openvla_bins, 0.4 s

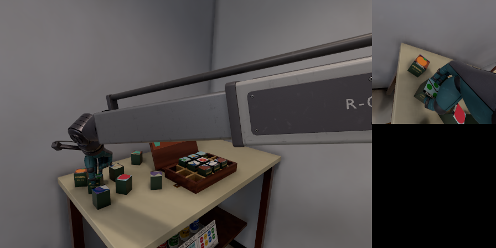R -316 185 713, -3 98 22, -15 -22 96, 37, tips 15 18 122, 24 70 123, 7 70 123, -8 30 74, -17 31 65. Base. Camera 390, 4 -97 -22

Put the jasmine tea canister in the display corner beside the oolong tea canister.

128 120 127 128 128 128 61 128 127 128 128 128 128 128 128 128 128 127 125 128 127 125 128 128 128
